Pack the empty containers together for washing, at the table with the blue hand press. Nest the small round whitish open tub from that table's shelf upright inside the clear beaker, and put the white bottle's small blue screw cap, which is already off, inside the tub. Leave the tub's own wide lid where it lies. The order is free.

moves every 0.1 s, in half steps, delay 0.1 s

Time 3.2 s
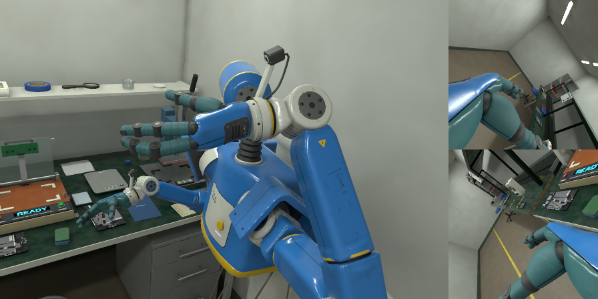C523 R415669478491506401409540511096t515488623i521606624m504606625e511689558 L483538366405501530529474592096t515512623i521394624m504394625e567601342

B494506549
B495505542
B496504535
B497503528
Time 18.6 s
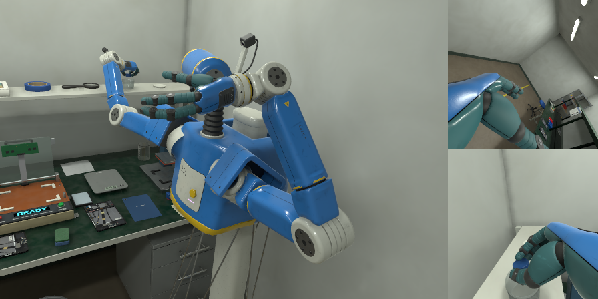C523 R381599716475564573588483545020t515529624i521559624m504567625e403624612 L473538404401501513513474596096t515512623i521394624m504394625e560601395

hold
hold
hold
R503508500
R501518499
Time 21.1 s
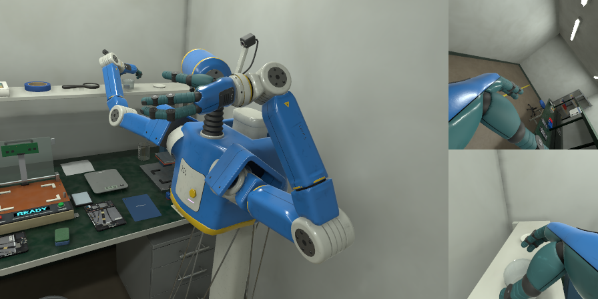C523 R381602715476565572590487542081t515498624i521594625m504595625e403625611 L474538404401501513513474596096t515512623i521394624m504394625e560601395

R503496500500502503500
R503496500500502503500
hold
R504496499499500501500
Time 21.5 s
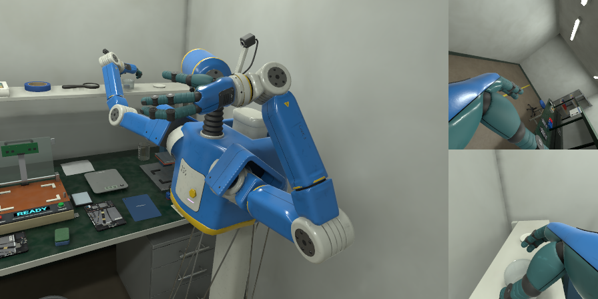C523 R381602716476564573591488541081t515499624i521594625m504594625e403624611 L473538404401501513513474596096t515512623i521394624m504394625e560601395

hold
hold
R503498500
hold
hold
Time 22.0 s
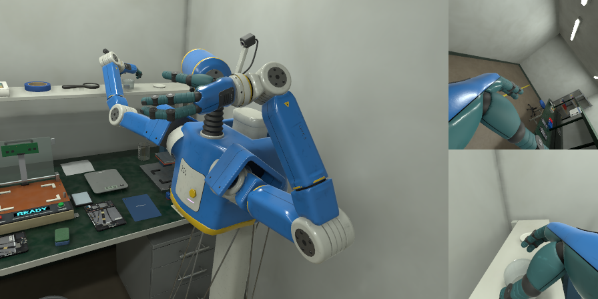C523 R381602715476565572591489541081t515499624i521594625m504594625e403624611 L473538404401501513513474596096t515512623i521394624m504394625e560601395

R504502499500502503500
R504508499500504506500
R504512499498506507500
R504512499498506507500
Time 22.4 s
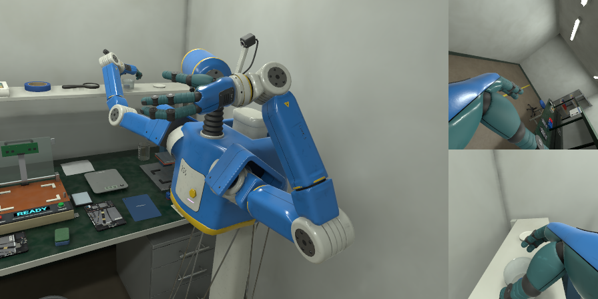C523 R381604715475564572592491539081t515499624i521594625m504594625e403625611 L474538404401501513513474596096t515512623i521394624m504394625e560601395

R504512499498506507500
R506512497498506507500t500502500
R506510497497506506500t500507500i500497500m500498500
R504508499499504504500t500502500i500498500m500497500
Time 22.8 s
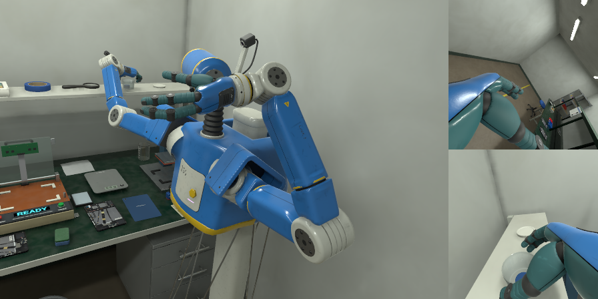C523 R382607715475564573594496535078t516501624i521594625m504594625e402625611 L473538404401501513513474596096t515512623i521394624m504394625e560601395

R504504499t500507500i500495500m500496500
R504500499500502503500t499499500i500499500m500499500
hold
Rt500505500i500494500m500494500
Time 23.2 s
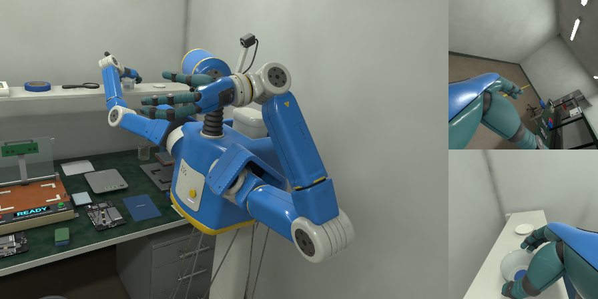C523 R382608715475564573594498534073t515504624i521591625m504591625e402626611 L473538404401501513513474596096t515512623i521394624m504394625e560601395

Rt500511500i500488500m500488500
Rt500503500i500499500m500496500
Rt500505500i500498500m499500500
Rt501512500i500494500m500499500
Rt501519498i500488499m500495499
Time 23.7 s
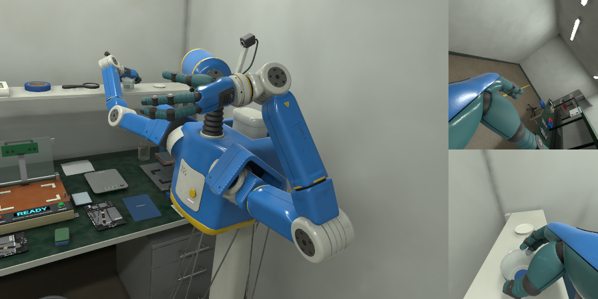C523 R382608715475564573594498534062t515509624i521586626m504586625e402625611 L473538404401501513513474596096t515512623i521394624m504394625e560601395

hold
Rt501519498i499486499m500492499
hold
hold
R504478499
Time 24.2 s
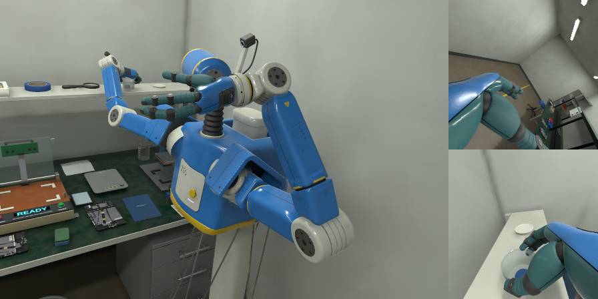C523 R382608715475564573594498534059t515511624i521585625m504584625e402625611 L473538404401501513513474596096t515512623i521394624m504394625e560601395

R507458496500498500500
R516444482
R526448461500496500500
R544460433500496500500t501519497i500488499m500492499
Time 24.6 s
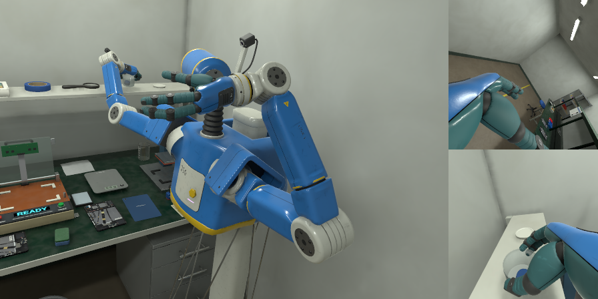C523 R383601713475564572594497535057t515512624i521583625m504584625e402623610 L473538404401501513513474596096t515512623i521394624m504394625e560601395

R557480412500496500500
R564494399500496500500e487578463
R567502397500496500500
R564524402499494499500
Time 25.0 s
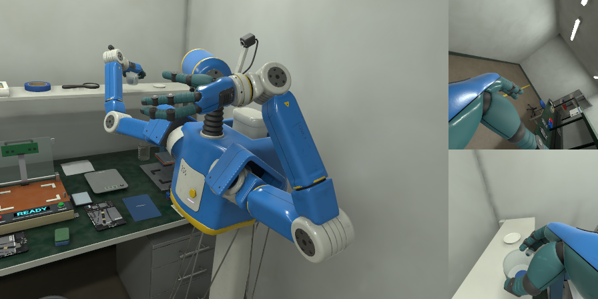C523 R393598696472564572593497538057t515512624i521583625m504584625e399636603 L473538404401501513512474596096t515512623i521394624m504394625e560601395

R557552415499494499500
R538586447499492499500
R520608475499492499500e521598452
R507624496499492499500e531596454
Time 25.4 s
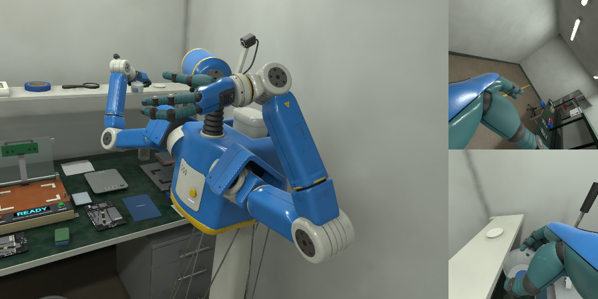C523 R401609682469564570590497543057t515512624i521583625m504584625e400654594 L474538403401501513512474596096t515512623i521394624m504394625e560601395

R503624506499492499500e536590454
R501622507499492499500e536580451
R501620507499492501500e539574451
R500620508499492501500e543570453
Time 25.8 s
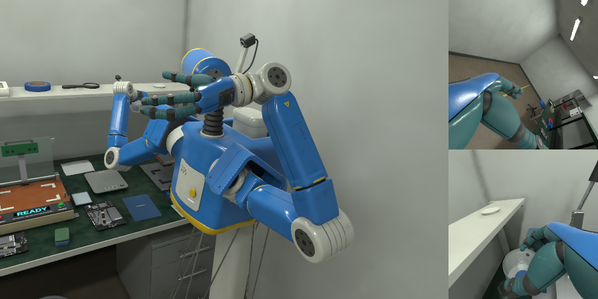C523 R401633682465564568588497548057t515512624i521583625m504584625e407670584 L474538404401501513513474596096t515512623i521394624m504394625e560601395

R498618513500492500500e548562457
R495618524500492500500e547554468
R494614539500492500500e547544483
R488602559500492500500
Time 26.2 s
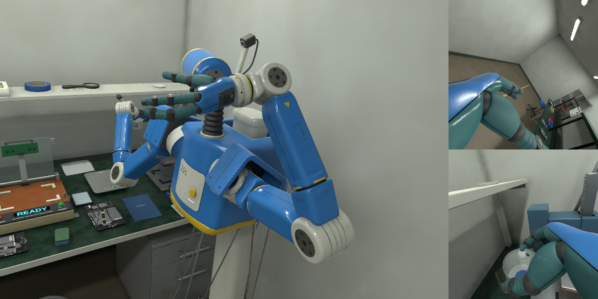C523 R400657686461564566585497553057t515512624i521583625m504584625e416681578 L474538403401501513513474596096t515512623i521394624m504394625e560601395

R483586577500494500500
R478564596500496500500
R477542608
R477526617
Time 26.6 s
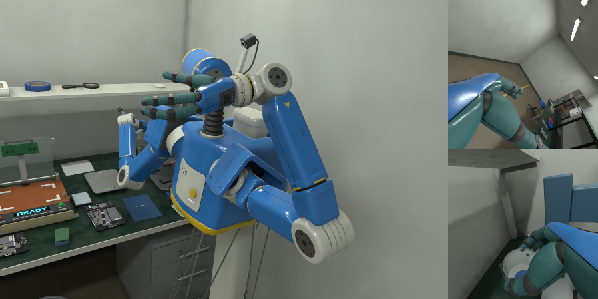C523 R396673701459565564583497556057t515512624i521583625m504584625e419680587 L474538404401501513513474596096t515512623i521394624m504394625e560601395

R481518618
R498524610500498500500
R518538594
R537548564
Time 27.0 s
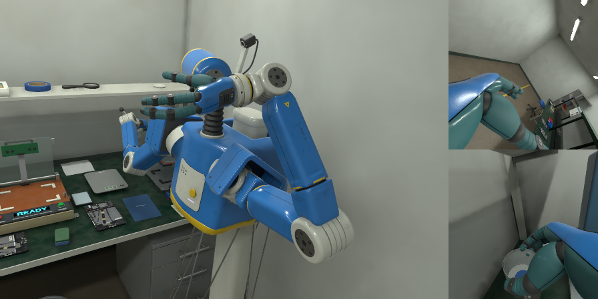C523 R394679723459565564582497557057t515512624i521583625m504584625e422671604 L473538404401501513513474596096t515512623i521394624m504394625e560601395

R546546533501498501500
R542536509
R533524499t500519498
R517510497
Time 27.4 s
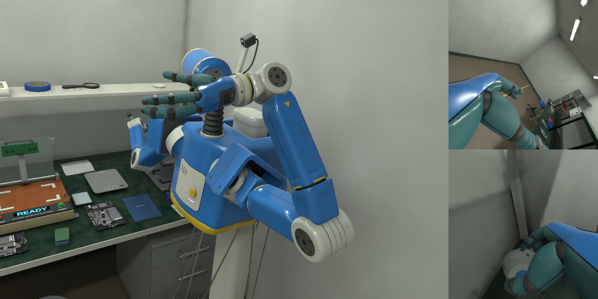C523 R401688729458564564582497557057t515512624i521583625m504584625e428673606 L474538404401501513513474596096t515512623i521394624m504394625e560601395

hold
hold
hold
hold
hold
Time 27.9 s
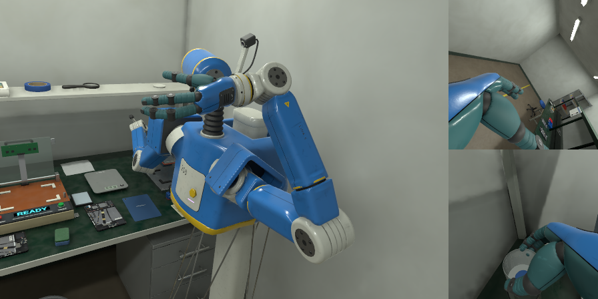C523 R402689729458564564582497557057t515512624i521583625m504584625e428674605 L474538404401501513513474596096t515512623i521394624m504394625e560601395

R500496500
hold
R500496500
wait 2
R500498500499498499500
R500502500496498499500
R499504501493500496500
R499506501492500494500
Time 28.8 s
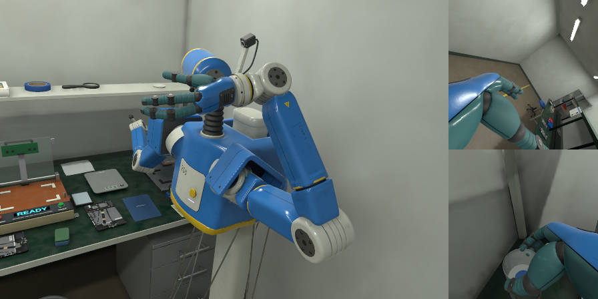C523 R402690729458566562581497558057t515512624i521583625m504584625e428673606 L474538404401501513513474596096t515512623i521394624m504394625e560601395

R497506503492500494500
R497508503492500494500
R497508503493500496500
R500508500
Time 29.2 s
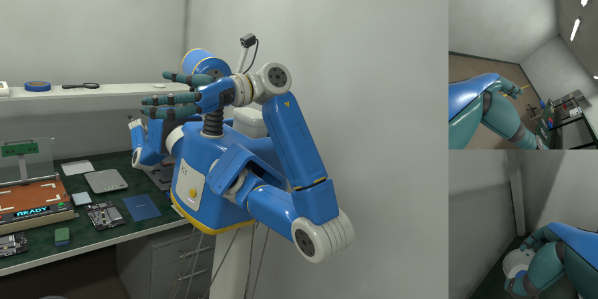C523 R401692730461571559581497558057t515512624i521583625m504584625e427670609 L474538404401501513513474596096t515512623i521394624m504394625e560601395

R501510499
R501510499
R501510499
R501510499
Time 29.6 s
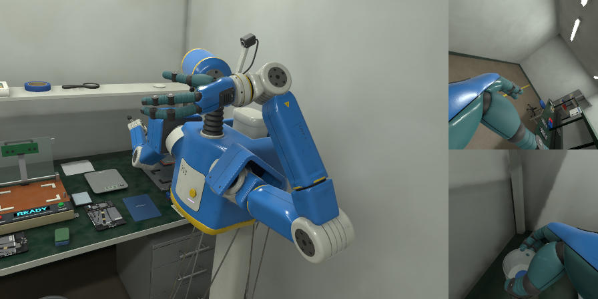C523 R401694730461572558581497558057t515512624i521583625m504584625e428671609 L474538404401501513513474596096t515512623i521394624m504394625e560601395

R503510500
R503510500
R503510500
R501508499
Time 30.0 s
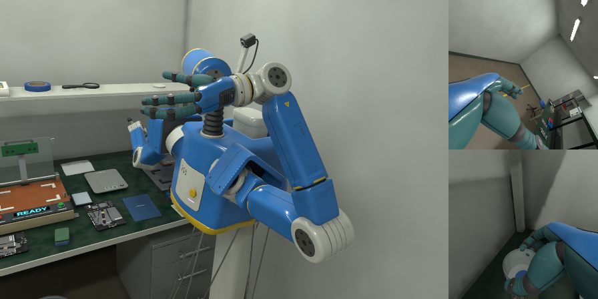C523 R401697730461572558581497558057t515512624i521583625m504584625e428671609 L474538404401501513513474596096t515512623i521394624m504394625e560601395

R501508499
R501508499
R501508499
R501506499
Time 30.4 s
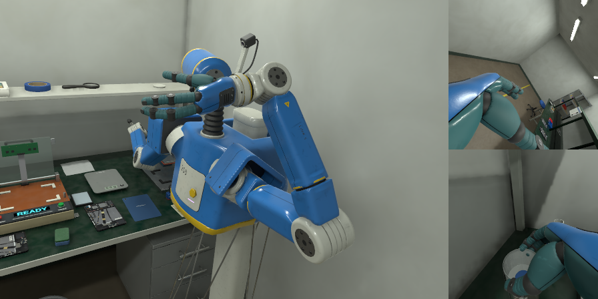C523 R401699729461572558581497558057t515512624i521583625m504584625e428671609 L474538404401501513513474596096t515512623i521394624m504394625e560601395

R501504501
R500506500
R501508499
R501510499
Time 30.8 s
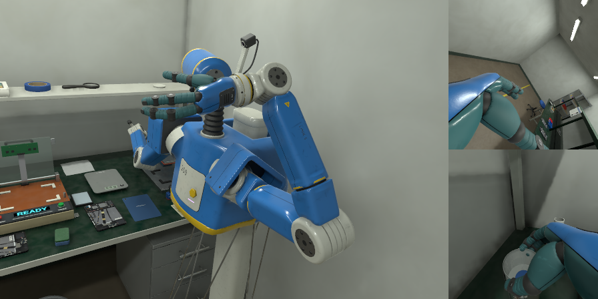C523 R401700730461571558581497558057t515512624i521583625m504584625e429671609 L474538404401501513513474596096t515512623i521394624m504394625e560601395

hold
R500510500
R501500501
hold
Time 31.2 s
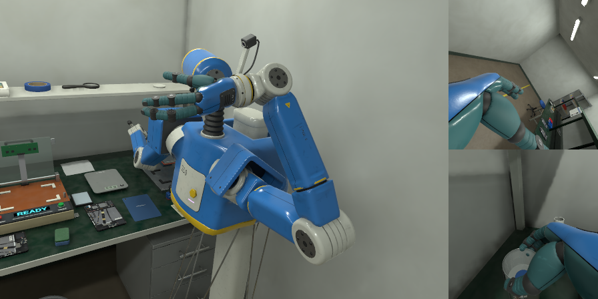C523 R401700729461571558581497558057t516512624i522583625m504584625e429671609 L474538403401501513513474596096t515512623i521394624m504394625e560601395

hold
R500500500
hold
hold
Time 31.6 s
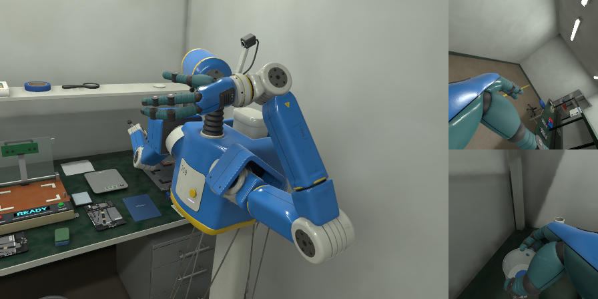C523 R401700729461572558581497558057t515512624i522583625m504584625e429671609 L474538404401501513513474596096t515512623i521394624m504394625e560601395

Rt500512499i499492500m501495500
Rt500502500i500499500m500499500
Rt500498500i500502500m500502500
Rt500496500i500504500m500504500
Rt500492500i500507500m500507500
Rm500506500
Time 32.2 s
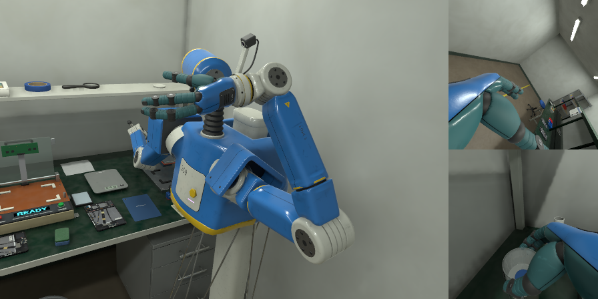C523 R401701729461572558581497558066t516507625i522588626m504588625e429671609 L474538404401501513513474596096t515512623i521394624m504394625e560601395

Rt500496500i500503500m500502500
hold
R503490500t500490500i499509500m500509500
R501474499t500485498i500515498m500515500
R501456496t500487498i500513498
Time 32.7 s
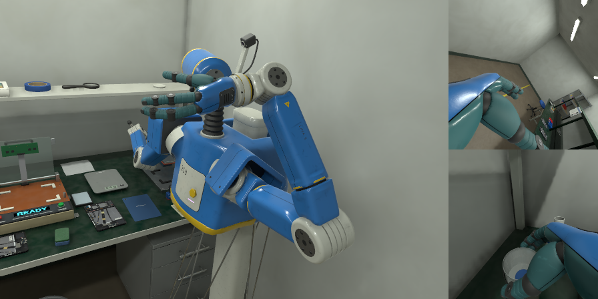C523 R401700730461572558581497558084t515498625i521596626m504596625e428671609 L474538404401501513513474596096t515512623i521394624m504394625e560601395

R500442489
R495440477
R484442457
R474448442
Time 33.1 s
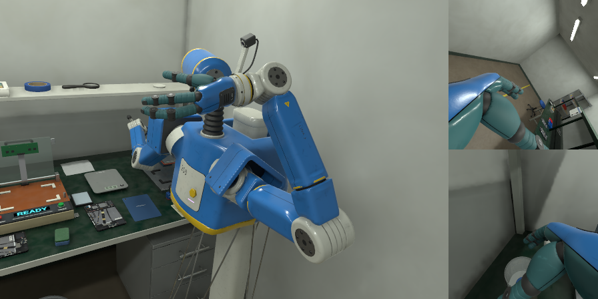C523 R400690727461572558581497558096t515488623i522606624m504606625e425672605 L474538404401501513513474596096t515512623i521394624m504394625e560601395

R469454427
R467458426
R470464434
R476468446
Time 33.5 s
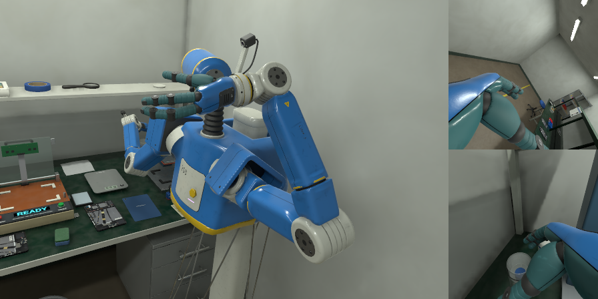C523 R394681713461572558581497558096t515488623i522606624m504606625e419675595 L474538404401501513512474596096t515512623i521394624m504394625e560601395

R484478460
R489484474
hold
hold
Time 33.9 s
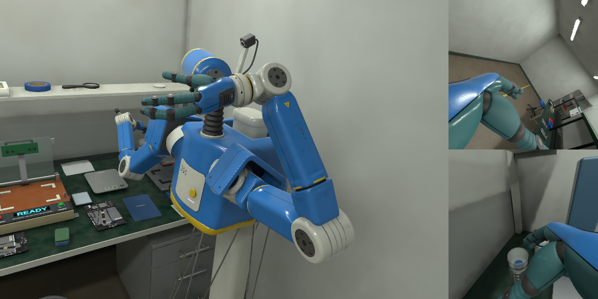C523 R390678706461572558581497558096t515488623i522606624m504606625e417676591 L474538404401501513513474596096t515512623i521394624m504394625e560601395

R503498500
hold
hold
hold
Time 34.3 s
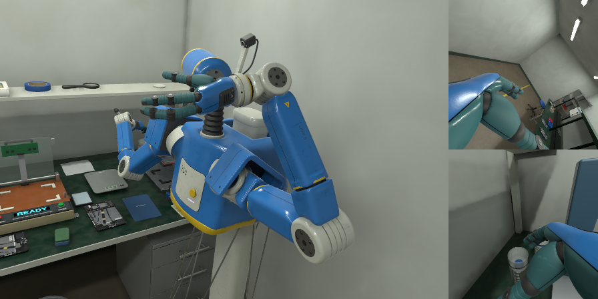C523 R390678706461572558581497558096t515488623i522606624m504606625e417676591 L474538404401501513513474596096t515512623i521394624m504394625e560601395

hold
hold
hold
hold
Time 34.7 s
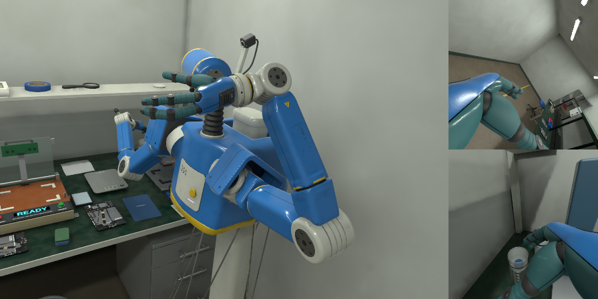C523 R390678706461572558581497558096t515488623i522606624m504606625e417676591 L474538404401501513513474596096t515512623i521394624m504394625e560601395

hold
hold
hold
hold
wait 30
done
